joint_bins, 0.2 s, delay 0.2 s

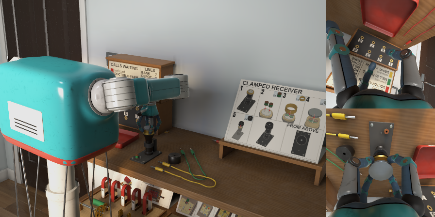R joints 83 20 -84 70 -91 76 -166, 490 -26 132, -1 2 -100, 62 79 0, 43, tips 0 -28 123, 29 0 123, 0 28 123, -27 0 123. L joints 42 62 -49 130 -146 80 -127, 473 256 204, 66 -3 -75, -71 31 -64, 36, tips 0 25 123, 95 0 110, 0 -25 123, -95 0 110. Torso joints 578. Base. Camera -809 -1094 800, 76 57 -32, 61 -79 1

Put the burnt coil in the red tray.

131 131 129 133 128 130 131 56 128 128 128 128 128 128 128 128 128 128 128 128 128 128 128 128 128 128 128 74 128 128 128 128 128 128 128 128 128 128 128 128 128 128 128 128
